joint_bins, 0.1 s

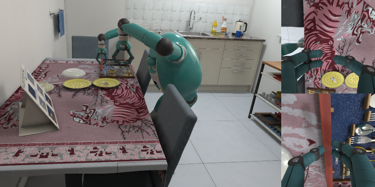R joints 59 103 -50 93 -78 73 18, 440 -535 78, -1 -1 -100, -99 16 0, 12, tips 0 -16 145, 12 14 146, -12 13 146. L joints 117 83 -62 114 -67 103 57, 430 241 289, 0 0 -100, 100 -9 0, 21, tips 0 20 130, 12 -18 130, -12 -18 130. Torso joints 397. Base. Camera 764 1621 690, -29 -88 -38, -95 29 6

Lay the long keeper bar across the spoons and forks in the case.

120 143 124 145 134 114 130 0 128 128 128 128 128 128 128 128 128 128 128 128 128 128 128 128 44 128 128 128 128 128 128 128 128 128 128 128 128 128
